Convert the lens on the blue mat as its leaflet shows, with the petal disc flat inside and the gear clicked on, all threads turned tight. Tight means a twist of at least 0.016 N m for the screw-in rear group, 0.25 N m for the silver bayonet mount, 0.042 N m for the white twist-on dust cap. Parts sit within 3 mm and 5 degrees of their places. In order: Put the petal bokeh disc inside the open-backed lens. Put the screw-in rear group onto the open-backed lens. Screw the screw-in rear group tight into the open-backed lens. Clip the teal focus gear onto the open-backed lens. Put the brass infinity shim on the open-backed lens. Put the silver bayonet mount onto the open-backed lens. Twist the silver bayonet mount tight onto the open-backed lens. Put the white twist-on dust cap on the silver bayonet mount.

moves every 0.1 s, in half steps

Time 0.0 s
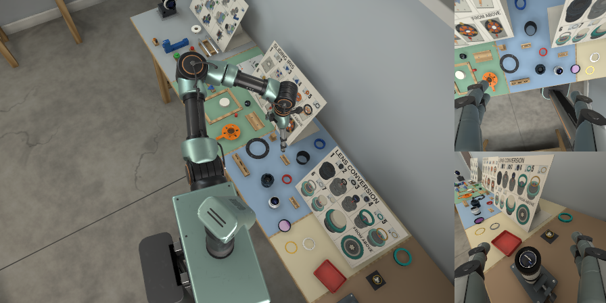C562 R630837274514550585598504481126t500425646i512574647m488574647e544803209 L549792430500600500528500404127t500575645i512426647m488426647e472717439

R499498499 L496498499
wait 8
R494500500499498499500t500501500i500499500m500499500
R479506507487490496500t500509500i500491500m500491500
R462512515472478491500t500512500i500488500m500488500
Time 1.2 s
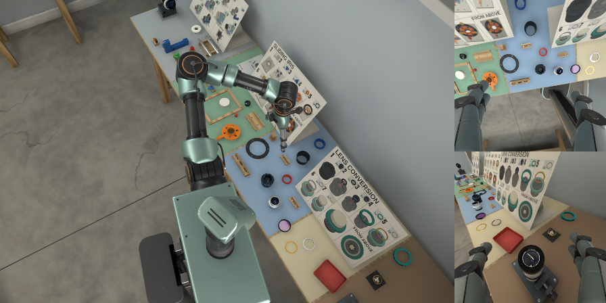C562 R627838275511555583599501487120t500431646i512568647m488568647e543803210 L549792430500600500528500404127t500575645i512426647m488426647e472717439

R448516515452468483500t500511499i500489499m500489499
R443516505435464477500t500508499i500490499m500490499
R455504483428474475500t500506500i500489500m500489500
R468486461425484472500t500506500i500488500m500488500
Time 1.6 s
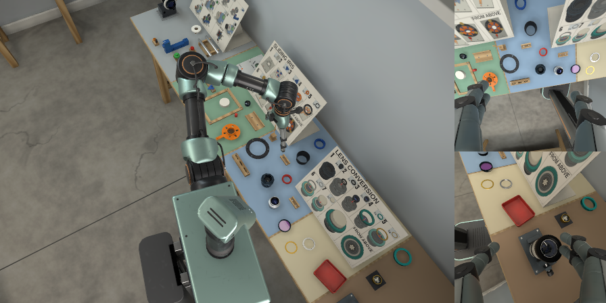C562 R617841273508587549598483513095t500442646i512554647m488554647e540807215 L549792430500600500528500404127t500575645i512426647m488426647e472717439

R479462442427498471500t500506500i500488499m500488499
R487444432431510472500t500507500i500488494m500488494
R489442440448516478500t500508500i500493496m500493496
R489452455466516486500t500509500i500495494m500495494
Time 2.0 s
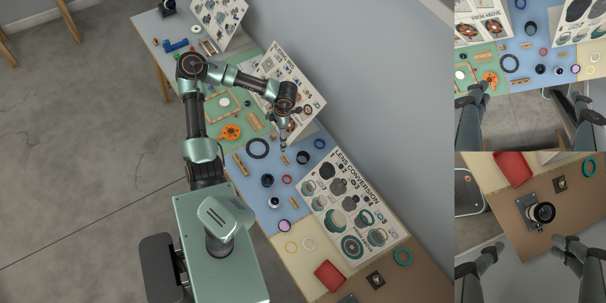C562 R615830260527596507595472516073t500450646i512540642m488540642e537811222 L549792430500600500528500404127t500575645i512426647m488426647e472717439

R493476476483510494500t500509495
R497492489t500509492
R499498496499500499500t500506500i500494498m500494498
Rt500500501i500500499m500500499
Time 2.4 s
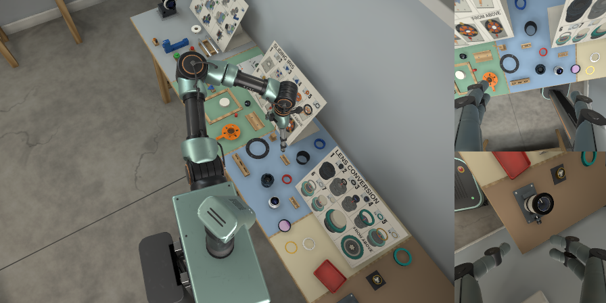C562 R614828258529596502595471514060t500460641i512537639m488537639e536812224 L549792430500600500528500404127t500575645i512426647m488426647e472717439

Rt500502499i500499500m500499500
Rt500509496i500495499m500495499
Rt500501496i500501500m500501500
Ri500503501m500503501
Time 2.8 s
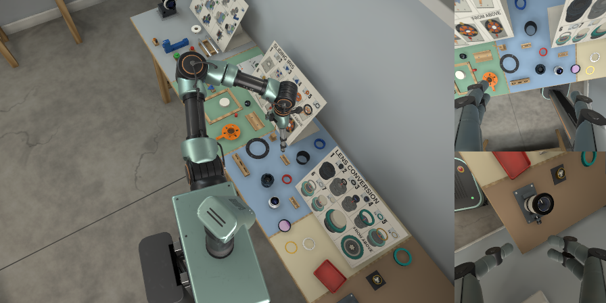C562 R614828258529596502595471514054t500464639i512535638m488535638e536812224 L549792430500600500528500404127t500575645i512426647m488426647e472717439

Ri500504501m500504501
hold
R497498497
hold
hold
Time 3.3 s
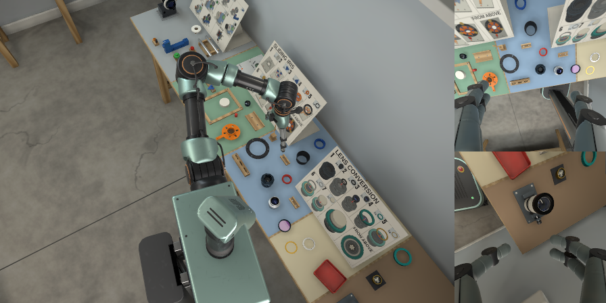C562 R614828258529596502595471514059t500461638i512537639m488537639e536812224 L549792430500600500528500404127t500575645i512426647m488426647e472717439

B500501502
B499505509
B497511518
B496517527
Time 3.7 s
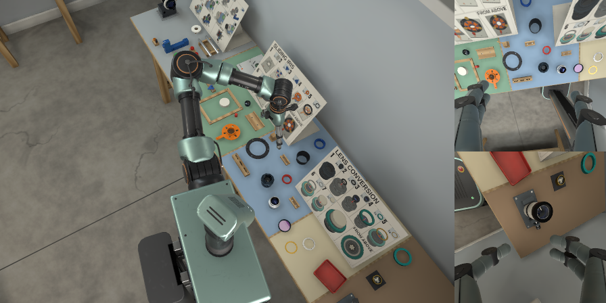C562 R615829264529596503594471518059t500461638i512537639m488537639e537812227 L543792434500600500532500405127t500575645i512426647m488426647e467717441

B495522537
B493526545
B491532553
B490535559
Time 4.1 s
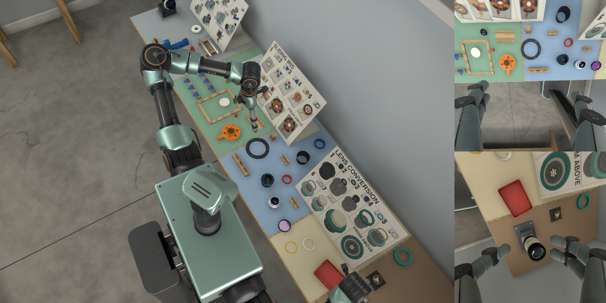C562 R611829295528596507590471531059t500461638i512537639m488537639e540812245 L516792453500600500545500411127t500575645i512426647m488426647e442717447

B489539567
B488541570
B487544575
B487545577
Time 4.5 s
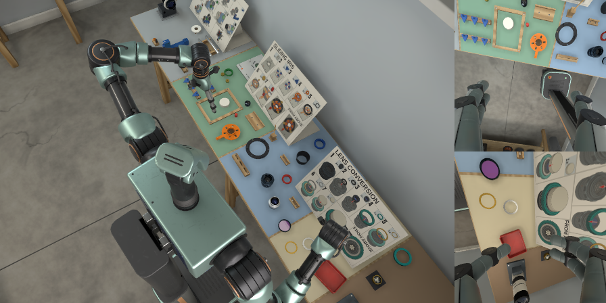C562 R598828339526596513581471550059t500461638i512537639m488537639e540812273 L470792472500600500564500423127t500575645i512426647m488426647e401717450

B486547581
B486546580
B486545578
B486546579
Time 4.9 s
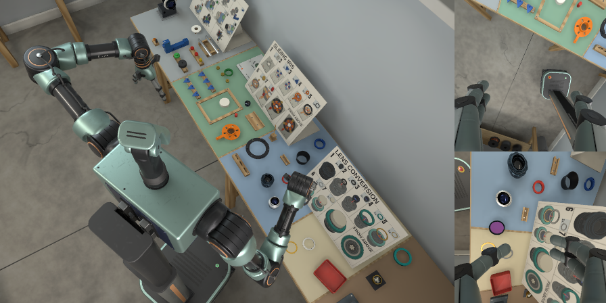C562 R572828383522596519566471569059t500461638i512538639m488538639e532812305 L416792481500600500581500441127t500575645i512426647m488426647e354717443

B488543574
B488541571
B489538566
B490535560
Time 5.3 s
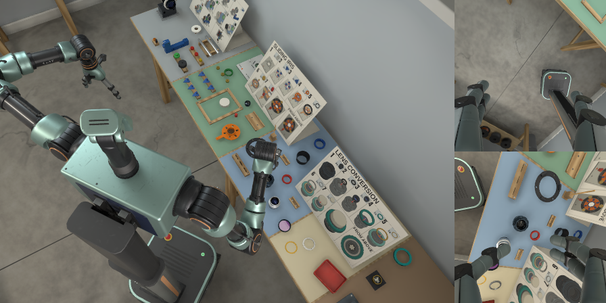C562 R542828415518596523550471581059t500461638i512538639m488538639e519812331 L369792478500600500591499459127t500575645i512426647m488426647e316717427

B492531553
B493526545
B494522537
B496516527
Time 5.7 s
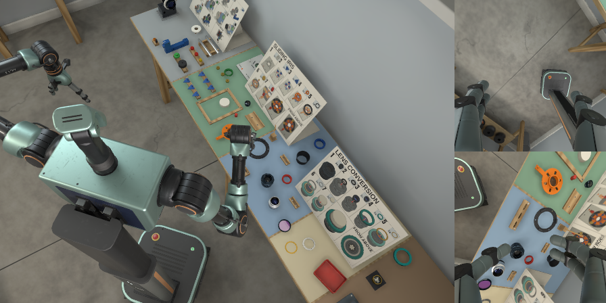C562 R521828431515596525540471587059t500461638i512538639m488538639e508812346 L341792470500600500596500471127t500575645i512426647m488426647e293717412

B498511519
B499505509
hold
hold
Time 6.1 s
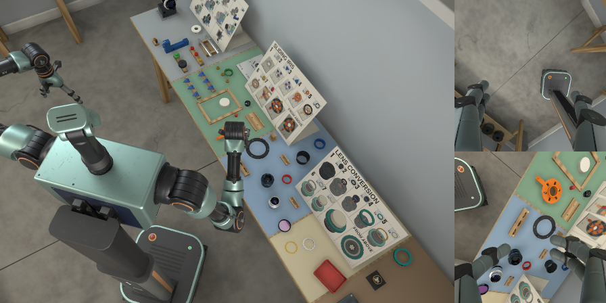C562 R517828434514596526537471588059t500461638i512537639m488538639e505812350 L336792469500600500597500474127t500575645i512426647m488426647e287716408

hold
hold
hold
hold
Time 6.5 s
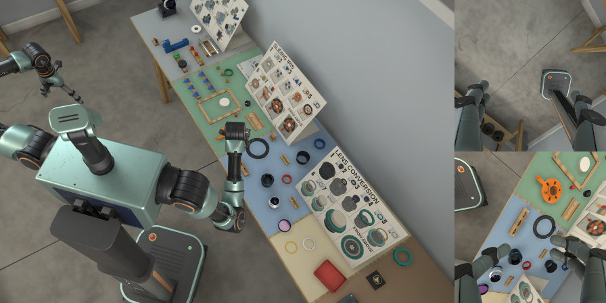C562 R517828434514596526537471588059t500461638i512538639m488538639e505812349 L336792469500600500597500474127t500575645i512426647m488426647e287717408

hold
hold
R500524498
R498548500
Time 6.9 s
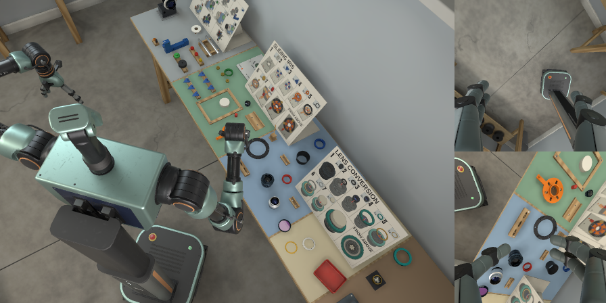C562 R517832434514596526537471588059t500461638i512538639m488538639e503812349 L336792469500600500597500474127t500575645i512426647m488426647e287717408

R494564499
R492576498
R494580499
R494580500
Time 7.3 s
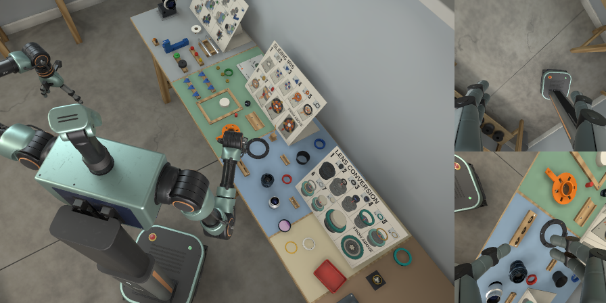C562 R515849434514596526537471588059t500461638i512538639m488538639e495815344 L336792469500600500596500474127t500575645i512426647m488426647e287717408

R494572500
R496560499
R499538498
R499520498
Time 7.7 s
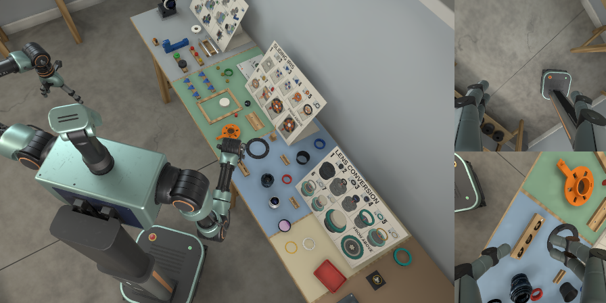C562 R514860435514596526537471588059t500461638i512538639m488538639e489816343 L336792469500600500596500474127t500575645i512426647m488426647e287717408

R500508498
hold
hold
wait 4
R504504499496514507500t500505495i500492492m500492492
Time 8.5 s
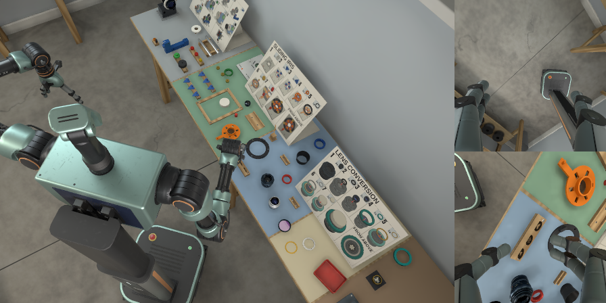C562 R514861435514596526537471588059t500461638i512538639m488538639e489816342 L336792469500600500596500474127t500575645i512426647m488426647e287717408

R510510502490530514500t500512492i500489492m500489492
R514514503487538517500i500490494m500490494
R516516504485544517500i500491498m500491498
R516518504484546517500i500494499m500494499
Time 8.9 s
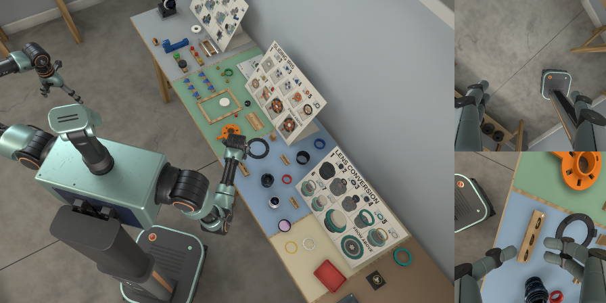C562 R517865435508599514563484576036t500473630i512526631m488526631e493815350 L336792469500600500596500474127t500575645i512426647m488426647e288717408

R514518503484544515500t500502499i500494499m500494499
R512520503486542513500t500503500i500495500m500495500
R512524501487536509500t500505500i500499500m500499500
R508528500492522506500t500507498i500498499m500498499
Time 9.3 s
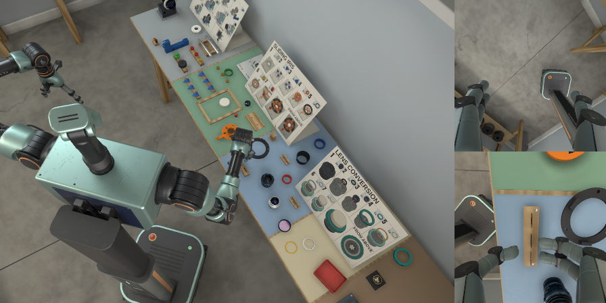C562 R519870436501600502584498554027t500476630i512520631m488520631e496814359 L336792469500600500597500474127t500575645i512426647m488426647e287717408

R502530499497508503500t500502500i500498500m500498500
R500526498498502500500t500501499i500497499m500497499
R500518498t500507497i500492497m500492497
Rt500501500i500499500m500499500
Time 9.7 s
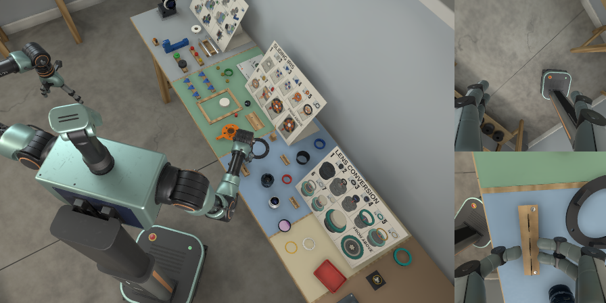C562 R519875436500600499587501550018t500481628i512516629m488516629e496814361 L336792469500600500596500474127t500575645i512426647m488426647e287717408

R500502498502500500500t500505499i500496499m500496499
Rt500498502i500504502m500504502
hold
Rt500502501i500497501m500497501
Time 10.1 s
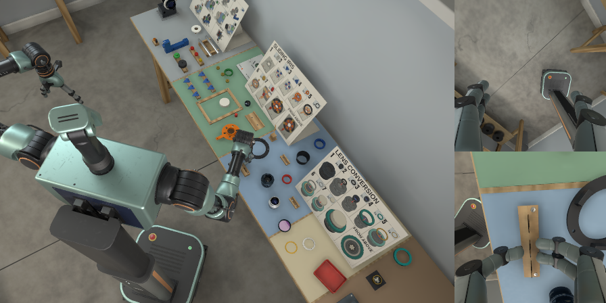C562 R519876436500600500587500550017t500482629i512517630m488517630e496814360 L336792469500600500596500474127t500575645i512426647m488426647e287717408

Rt500505501i500496501m500496501
Ri500495500m500495500
Rt500504500i500495500m500495500
Rt500503500i500495500m500495500
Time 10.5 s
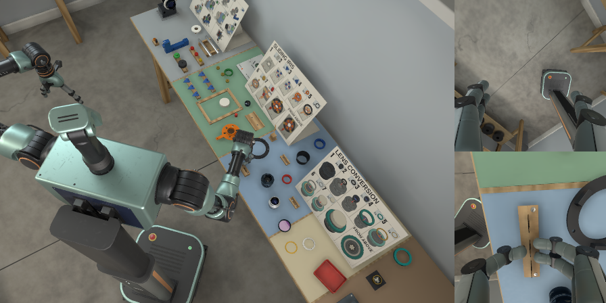C562 R519876436500600500587500550008t500487630i512512631m488512631e496814360 L336792469500600500597500474127t500575645i512426647m488426647e287717408

Rt500503500i500495500m500495500
Rt500504500i500495500m500495500
Rt500504500i500495500m500495500
Rt500504500i500497500m500497500
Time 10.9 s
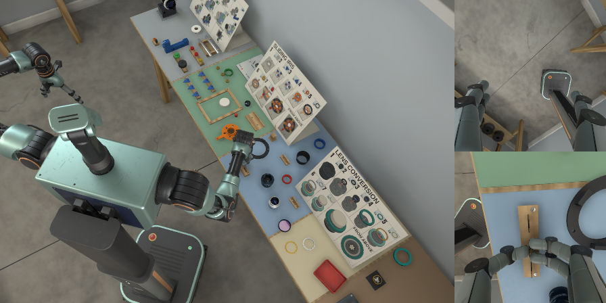C562 R519876436500600500587500550000t500490630i512507631m488507631e496814360 L336792469500600500596500474127t500575645i512426647m488426647e287717408

Rt500501499i500499499m500499499
Rt500503497i500497497m500497497
Rt500505495i500495496m500495496
hold
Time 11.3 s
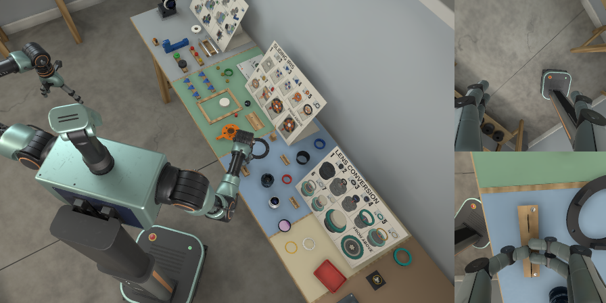C562 R519876436500600500587500550000t500491629i512505630m488506630e496814360 L336792469500600500596500474127t500575645i512426647m488426647e287717408

R500494498t500505497
R503478497i500495498m500495498
R510464494500500502500
R531466491496500507500
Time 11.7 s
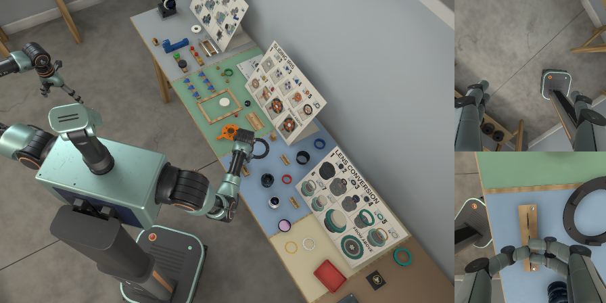C562 R520872436499600500587501550000t500492629i512505630m488505630e497813360 L336792469500600500596500474127t500575645i512426647m488426647e287717408

R557476487493500513500
R574490483490500516500
R581502481489500518500
R579516480489500518500
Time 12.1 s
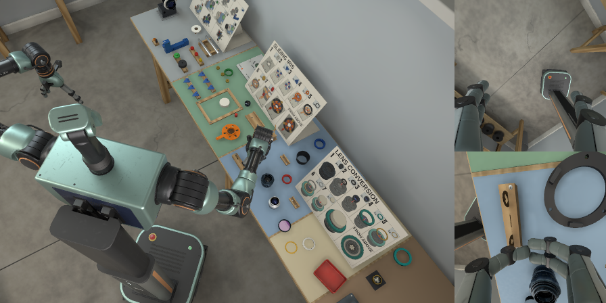C562 R535870433488599493586514550000t500492629i512505630m488505630e511807364 L336792469500600500596500474127t500575645i512426647m488426647e287717408

R568530482492500515500
R549532485495500511500
R529528491496500507500
R514522495
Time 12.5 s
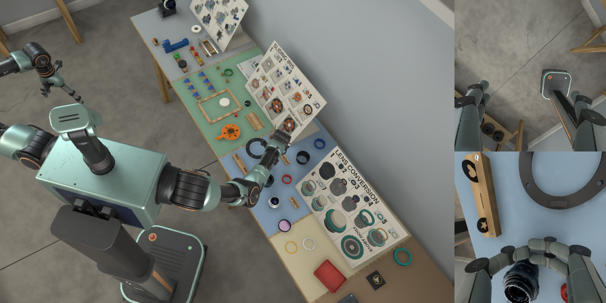C562 R545876430479597488584524549000t500492629i512505630m488505630e517801371 L336792469500600500597500474127t500575645i512426647m488426647e287717408

R503516497
hold
hold
hold
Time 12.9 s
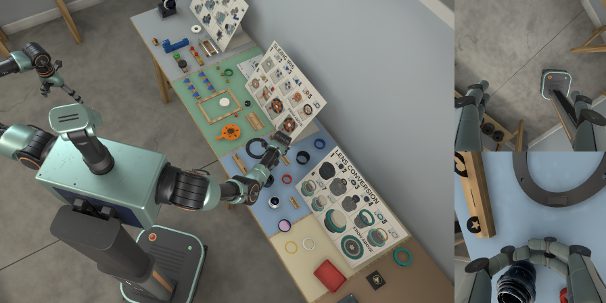C562 R546879430479597487584525549000t500492629i512505630m488505630e517800372 L336792469500600500596500474127t500575645i512426647m488426647e287717408

Rt500503499i500498499m500498499
Rt500500501i500499500m500499500
Rt500498500i500501500m500501500
Rt500497500i500503500m500503500
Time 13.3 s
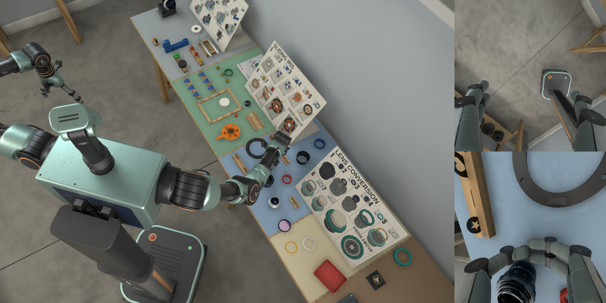C562 R546879430479597487584525549000t500490630i512506631m488506631e517800372 L336792469500600500596500474127t500575645i512426647m488426647e287717408

Rt500496499i500504499m500504499
Rt500492500i500510500m500509500
Rt500485501i500517500m500517500
Rt500487500i500516500m500516500
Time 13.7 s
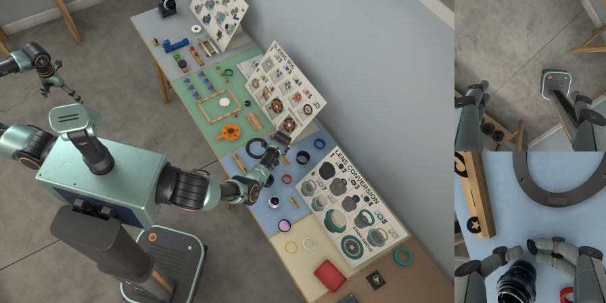C562 R546879430479597487584525549023t500478630i512518630m488518631e517800372 L336792469500600500596500474127t500575645i512426647m488426647e287717408

Ri500511500
hold
hold
Rm500501500
hold
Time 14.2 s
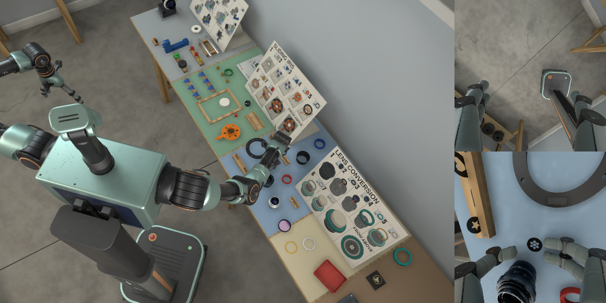C562 R546879430479597487584525549036t500473629i512526630m488526630e517800372 L336792469500600500596500474127t500575645i512426647m488426647e287717408

hold
hold
R500498500503500497500
R502498500503500495500
R502498499504500493500
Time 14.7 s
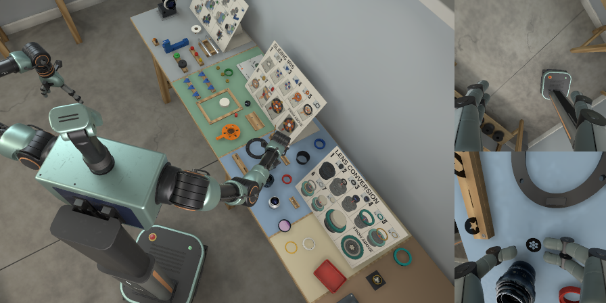C562 R546879430482598489585521549036t500473629i512526630m488526630e517801371 L336792469500600500596500474127t500575645i512426647m488426647e287717408

R502496499506500491500
R503496497506500491500
R504496499507500489500
R504498499507500487500
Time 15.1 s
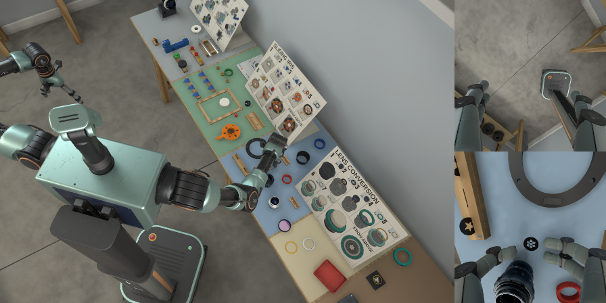C562 R547878430489599494586512550036t500473629i512526630m488526630e516803366 L336792469500600500596500474127t500575645i512426647m488426647e287717408

R504496501507500487500
R504496501507500487500
R502496499507500489500
R502498499506500491500
